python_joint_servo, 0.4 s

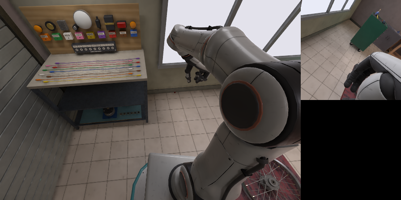R joints -11 4 106 -66 88 75, 565 -43 987, -1 -3 -100, 23 -97 2, 23, tips 21 44 177, 33 89 178, 9 89 178, -14 57 94, -30 56 85. Torso joints 406. Base. Head 5 52. Camera 17 163 1466, 61 5 -79, 9 -100 0
arm.servo_j([-0.191, 0.067, 1.847, -1.150, 1.530, 1.304])
arm.gripper.move(0.023)
arm.move_thumb(0.021, 0.044, 0.177)
arm.move_index(0.033, 0.089, 0.178)
arm.move_middle(0.009, 0.089, 0.178)
arm.move_ring(-0.014, 0.057, 0.094)
arm.move_little(-0.030, 0.056, 0.085)
torso.move(0.406)
base.move(0.000, 0.000, 0.000)
head.move(0.087, 0.906)

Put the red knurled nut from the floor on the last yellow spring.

arm.servo_j([-0.191, 0.066, 1.848, -1.150, 1.530, 1.305])
arm.move_index(0.034, 0.089, 0.178)
arm.move_little(-0.030, 0.056, 0.084)
base.move(0.093, 0.011, -0.013)
head.move(0.085, 0.906)
